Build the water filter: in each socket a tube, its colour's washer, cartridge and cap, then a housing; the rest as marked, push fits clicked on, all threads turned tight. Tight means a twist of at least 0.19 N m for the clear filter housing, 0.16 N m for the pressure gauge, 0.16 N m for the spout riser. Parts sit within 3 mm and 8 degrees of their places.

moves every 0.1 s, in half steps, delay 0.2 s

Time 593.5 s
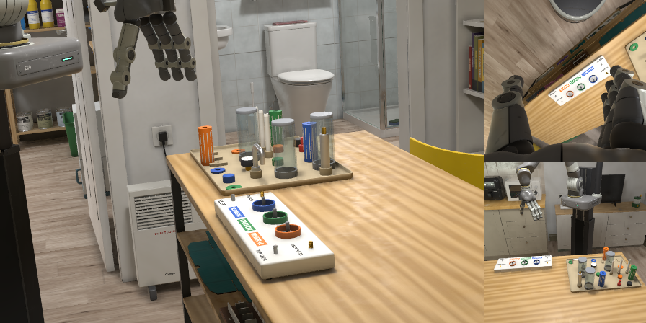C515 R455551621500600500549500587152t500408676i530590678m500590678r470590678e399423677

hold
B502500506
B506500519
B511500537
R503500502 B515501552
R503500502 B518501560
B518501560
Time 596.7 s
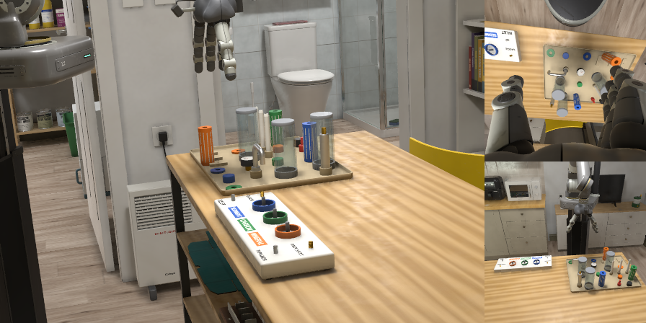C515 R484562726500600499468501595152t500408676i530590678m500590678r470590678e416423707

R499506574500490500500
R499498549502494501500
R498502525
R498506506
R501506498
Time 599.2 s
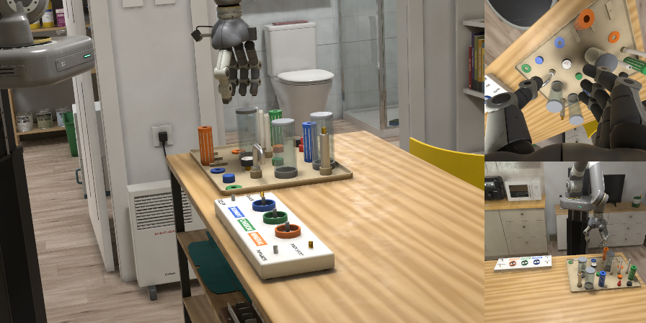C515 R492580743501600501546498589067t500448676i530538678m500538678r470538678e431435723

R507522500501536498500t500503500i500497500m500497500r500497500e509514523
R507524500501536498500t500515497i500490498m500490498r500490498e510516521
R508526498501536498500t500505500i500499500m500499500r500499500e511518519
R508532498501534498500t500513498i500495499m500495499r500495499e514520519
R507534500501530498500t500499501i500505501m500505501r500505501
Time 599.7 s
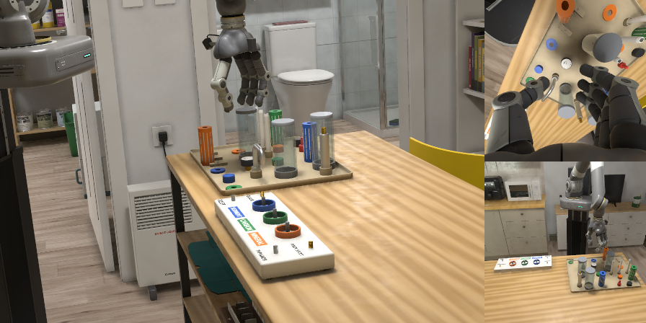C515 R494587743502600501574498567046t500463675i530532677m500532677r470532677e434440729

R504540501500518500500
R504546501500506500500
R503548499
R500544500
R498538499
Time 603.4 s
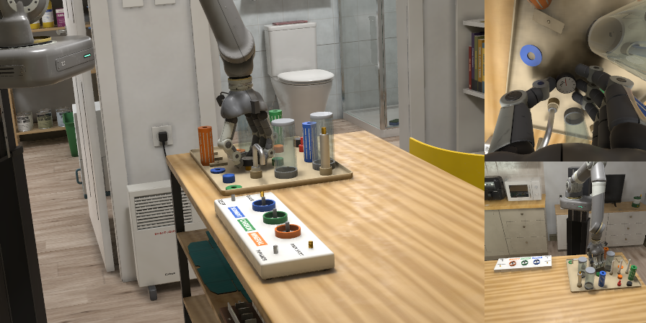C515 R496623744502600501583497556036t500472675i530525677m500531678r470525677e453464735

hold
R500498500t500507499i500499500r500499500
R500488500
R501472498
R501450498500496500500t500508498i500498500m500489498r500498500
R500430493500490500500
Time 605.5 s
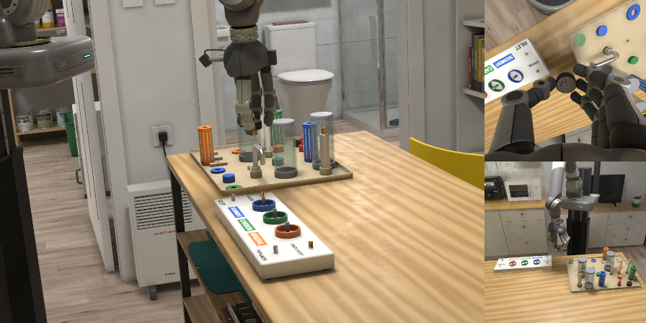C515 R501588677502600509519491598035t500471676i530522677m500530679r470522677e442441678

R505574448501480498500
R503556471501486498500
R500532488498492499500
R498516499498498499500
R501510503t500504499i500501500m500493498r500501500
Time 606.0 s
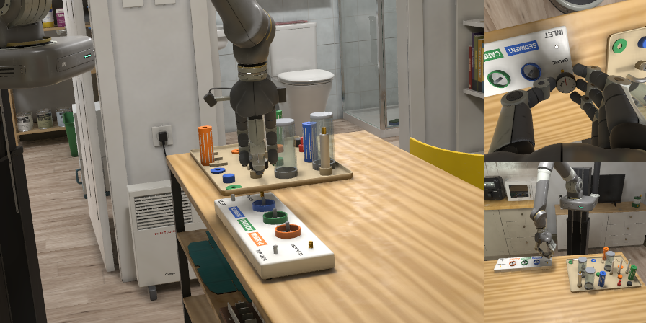C515 R503605660500599510500490599035t500471676i530522677m500530679r470522677e450454665

R500510500
R500510500m500492498
R500506500t500505499m500491498
Rt500506499i500499500r500499500
hold
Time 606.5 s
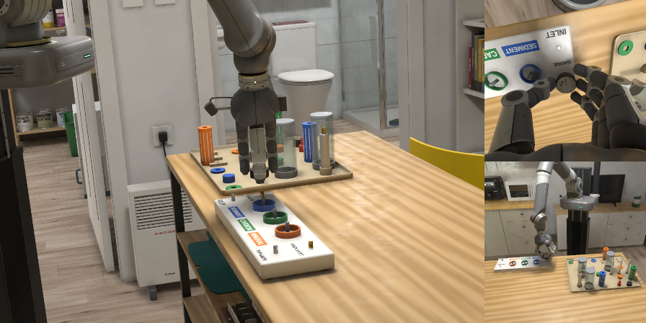C515 R503608661500600510499490600036t500471676i530523677m500530679r470523677e451456665

hold
R501510503497498498500t500505499m500492498
R503520502493498496500t500504499i500501500m500493498r500501500
R503524502495500497500t500503499
R502520501t500502499i500502500m500494498r500502500
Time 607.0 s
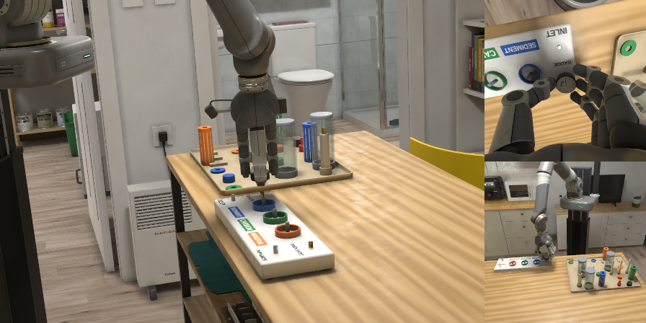C515 R503610661502600507498493600036t500471676i530522677m500530679r470522677e452457666

R500518500
R500516500t500504499m500493498
R500510500t500507498i500499500m500492498r500499500
Rt500510498i500497500m500490498r500497500
Rt500510497
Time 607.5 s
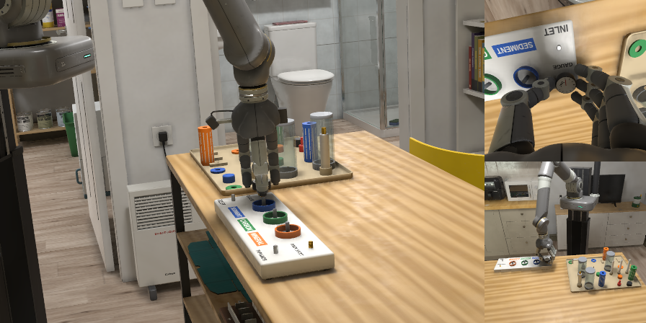C515 R503615661502600507499493600036t500470676i530524677m500529678r470524677e454459666

hold
R500504500500504500500t500506498m500491498
R500502500500516500500t500504499i500501500m500492498r500501500
R499502502500532500500t500503499i500502500m500493498r500502500e507498522
R499504502500558500500t500502500m500493499
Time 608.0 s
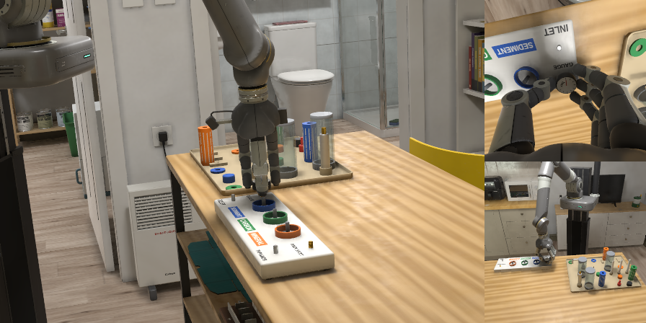C515 R503615661503600507504493600035t500472676i530521677m500530679r470521677e454459667

R499502502500584500500
R499502502500600500500t500506499i500499500m500491498r500499500
R499502502500610500500t500508498m500490498
R499502502500614500500m500491498
R499502502500616500500t500507498m500492498
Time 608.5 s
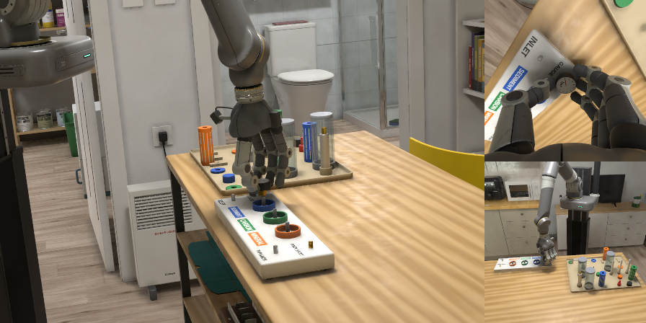C515 R503615661507600503574493567035t500471676i530522677m500529679r470522677e457458677

R501502503500616500500t500506498m500493498e519514584
R502502501500616500500t500505499i500501500r500501500
R502502501499616502500t500504499
R502502501500616500500t500505499
R502502501500616500500t500506498m500492498
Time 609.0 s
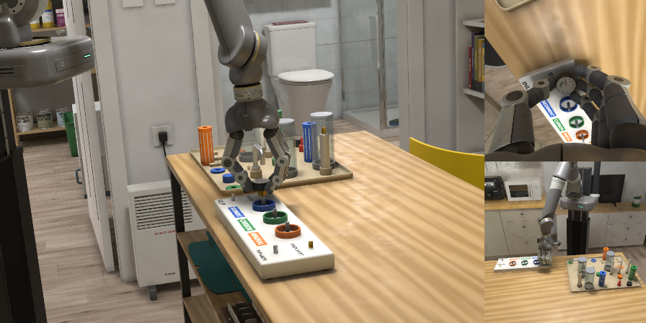C515 R503615661505600496593494464035t500471676i530522677m500529678r470522677e461462699

R503502499500614500500t500508498i500499500m500491498r500499500
R503502499499612502500t500509498
R503502499497610501500i500498499r500498499
R503502499498610499500i500499500r500499500e508554560
R504502498500610500500t500508498
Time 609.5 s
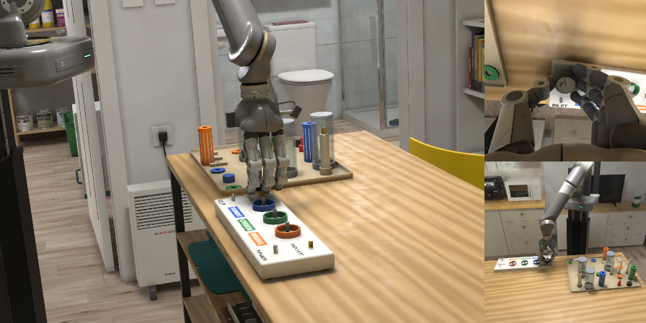C515 R503615662498600493513494401035t500471676i530522677m500529678r470522677e464473719

R502502497500612500500t500507498m500492498
R502502497498614499500t500506498i500501500r500501500
R501502496500608500500t500505499m500493499
R501502496500596500500t500504499m500494499e506546520
R501502496500576500500t500502500m500498500
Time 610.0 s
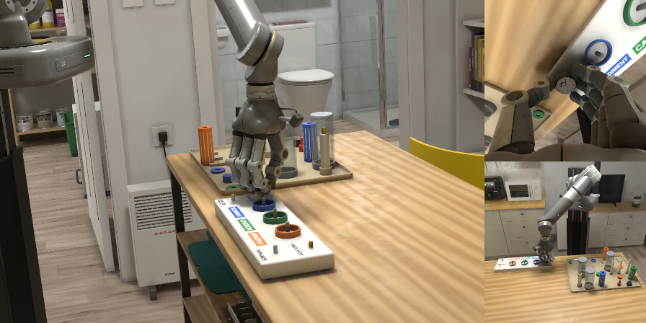C515 R503615662494600498421494439035t500471676i530522677m500529678r470522677e466486729

R499502497500554500500t500499500m500501500
R499504497500530500500t500498500i500501500m500502500r500501500
R499502497t500497500i500503500m500503500r500503500
Rt500496500i500505500m500504500r500505500
Rt500494500i500510501m500504500r500510501
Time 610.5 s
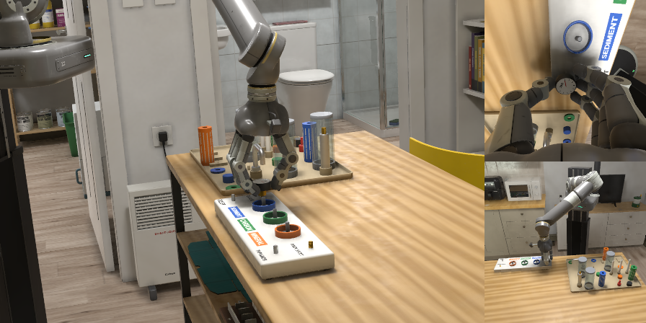C515 R504615661493600501403494478040t500468676i530523677m500532679r470523677e466491731

Rt500496500m500501500
Ri500506501r500506501
Ri500503500m500499499r500503500
R500500500500486500500
R499500502499468497500
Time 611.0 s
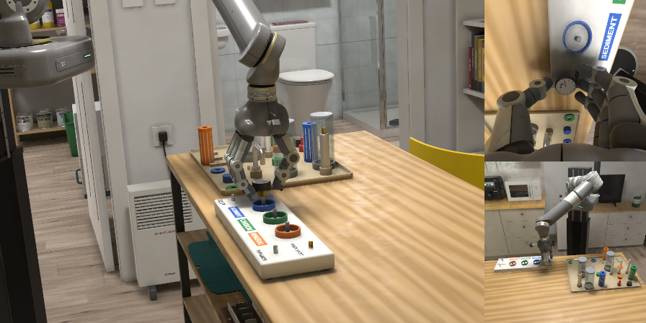C515 R504615661493600501403494478047t500464676i530533678m500534679r470533678e466491731

R499498502501444496500r500501500
R499498502501422496500
R499498502499408497500
R499500502499402497500
R499498502501396498500e496458466
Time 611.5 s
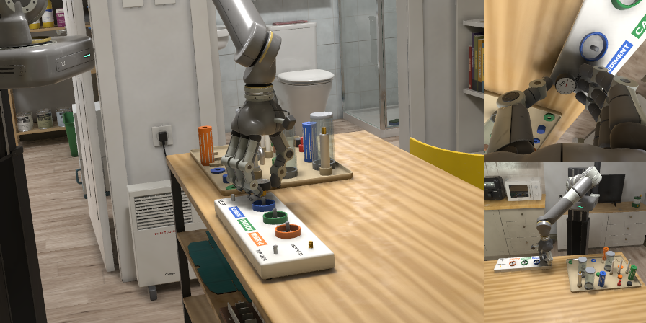C515 R503615662497600498432496427047t500464676i530534678m500534678r470534678e465483728

R497498501501394498500
R498498499500392500500
R498498499500392500500
R498498499500392500500e495464446
R498498499500390500500
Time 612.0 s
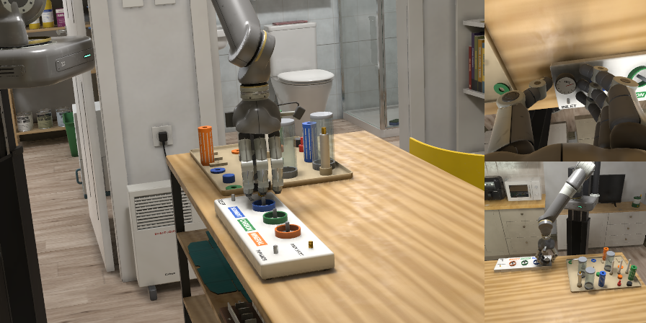C515 R503615662501600497527497404047t500464676i530534678m500534678r470534678e464471715

R500498500500388500500
R500498500502386501500
R499500497502386501500
R499500497500388500500
R501498498500388500500e490486446
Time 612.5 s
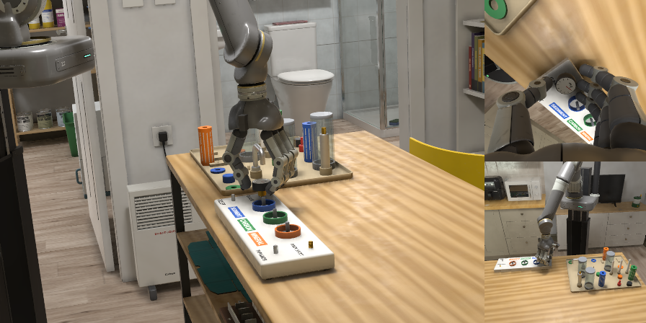C515 R503615662503600500598497479047t500464676i530534678m500534678r470534678e462462697

R500498500500388500500
R500498500500386500500
R499498497500386500500
R501500498500392500500t500506499i500495500m500495500r500493500
R500500500500402500500r500490500e493500464
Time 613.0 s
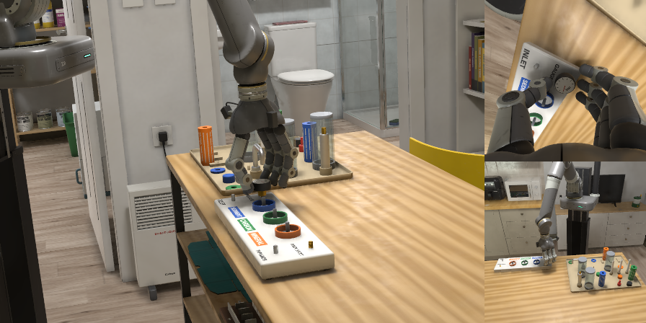C515 R503614661502600502563497577047t500464676i530534678m500534678r470534678e458459682

R500500500500418500500t500506500r500495500
R500500500500440500500t500505500i500495500m500495500r500495500
R500500500500464500500t500499500m500499500
R500500500500486500500t500501500i500501500r500500501
R500500500500506500500t500514495i500495498m500492498r500494498
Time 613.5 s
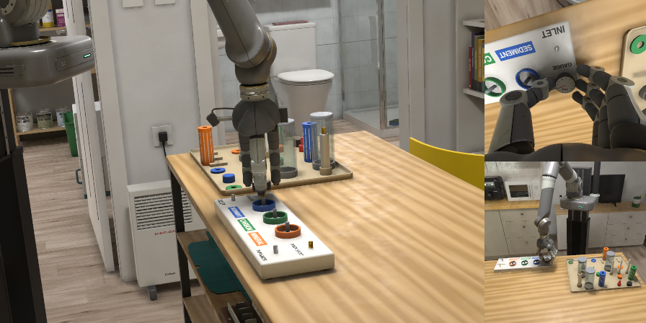C515 R503614661500600503500497600038t500469676i530527678m500530678r470525678e457459674

R500500500500524500500t500529488i500487495m500485495r500487495
R498500499500546500500t500537483i500482494m500479493r500482493
R499498502500570500500t500532485i500488496r500488495
R498498506500592500500t500528488i500494499m500475493r500494499
R499498509500606500500t500522491i500500501m500478495r500501501e511500553
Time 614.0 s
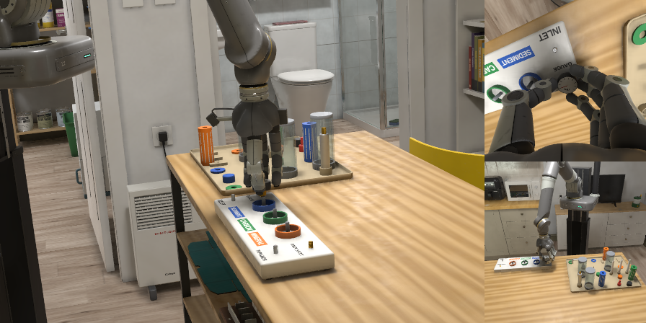C515 R503615660501600503532497595033t500476674i530511672m500533678r470509672e457459677

R502498508500612500500t500517494i500504503m500481496r500504503e513504564
R502498508499616502500t500513496i500506503m500483497r500506503
R504498508499616502500t500509497i500507502m500486497r500507502
R504498505500616500500t500507498i500507502m500488498r500506502
R504500505500616500500t500505499i500506502m500489498r500506502
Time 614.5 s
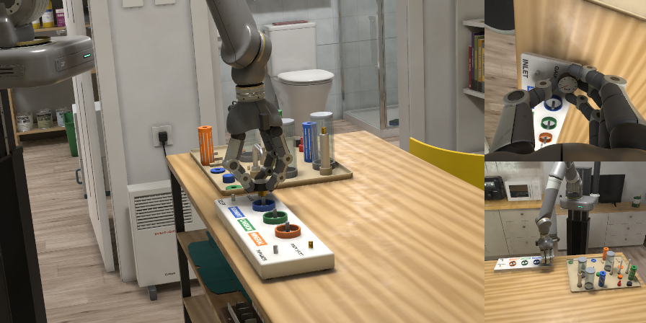C515 R502614661503600501598497520034t500475675i530516675m500532679r470514675e460460691

R505500503499614502500i500504501m500488497
R505500503499616502500e512530580
R503500502498616499500
R503500502498614499500
R504500501500610500500
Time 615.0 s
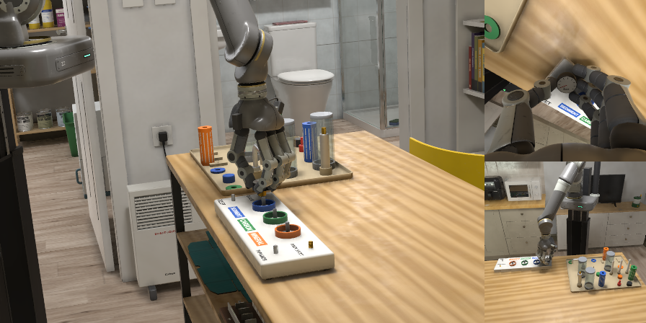C515 R503614662501600498562498422035t500473676i530521677m500531678r470519677e463467710

R503500499500608500500t500509498i500499500m500487498r500499500e507544559
R503500499498608499500
R503500499498608499500
R501502498500608500500t500507498m500490497
R502502497500606500500t500504498i500501500m500491497r500502500
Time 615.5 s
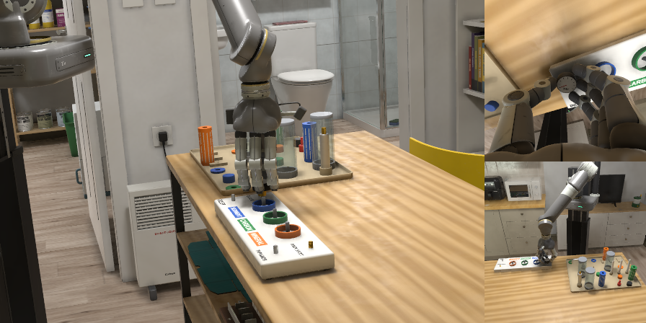C515 R503614662499600497463497407035t500473676i530521677m500531679r470518677e465478725

R499502497500600500500t500503499i500502501m500492498e502546533
R499500497500588500500t500502500m500495499
R501500498500568500500t500501500i500499500m500499500r500499500
R500502500500544500500t500501500i500500499m500501500r500499500
R500502500500522500500t500499500i500501499m500502500r500501500
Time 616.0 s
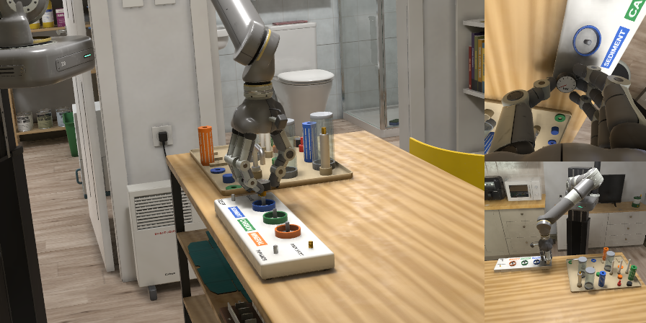C515 R504614662497600499405497469037t500471676i530522677m500531679r470520677e465488732

Rt500497500i500504500m500503500r500503500
R498500499t500495500i500506500m500504500r500506500
Rt500492500i500509501m500506500r500512501
Rt500494499i500508501m500502499r500511501
Rt500497499i500506501m500498499r500508501
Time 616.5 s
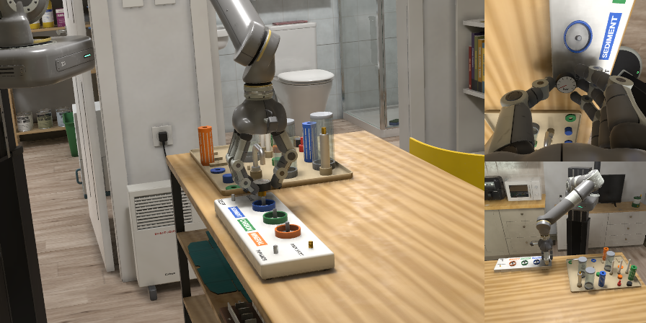C515 R504614662497600500402497478046t500467677i530527677m500536679r470526677e465489733

hold
R500500500500488500500r500502500
R500500500500472500500i500501500
R498500499500450500500
R497500501500426500500i500501500
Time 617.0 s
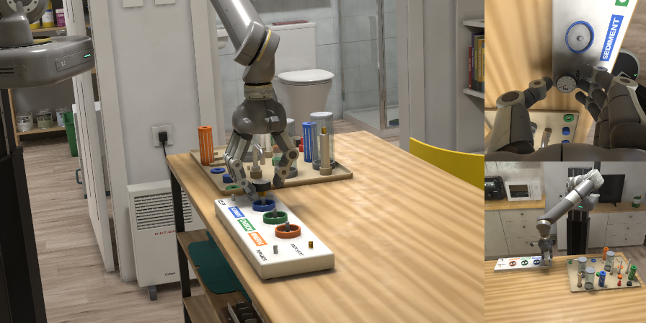C515 R504614662497600499405497468048t500464676i530533678m500535678r470534678e465488732

R497498501500408500500e498466477
R497498501500398500500
R497500501500394500500
R498500499500392500500
R498498499500392500500
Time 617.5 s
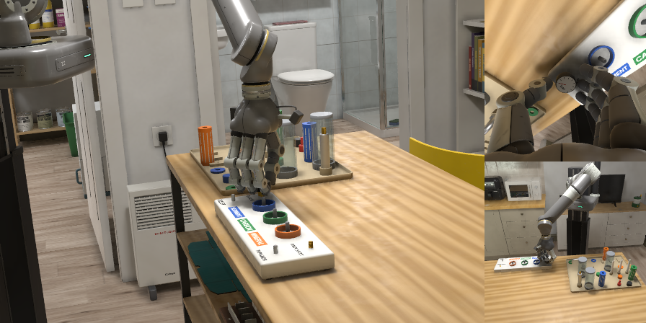C515 R503614662499600497463497407048t500464676i530534678m500535678r470534678e465478725

R498498499500392500500e495462453
R498500499500392500500
R498500499500390500500
R498498499500388500500
R498500499500388500500
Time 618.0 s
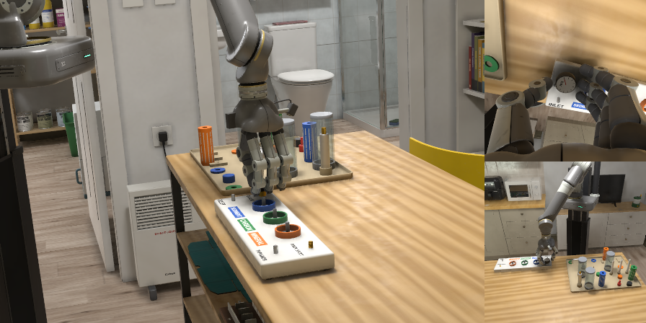C515 R503614662502600498563497422048t500464676i530534678m500534678r470534678e463467710

R500500500500386500500
R501500498500386500500e491482441
R501498498500388500500
R500500500499388502500
R501500498499388502500
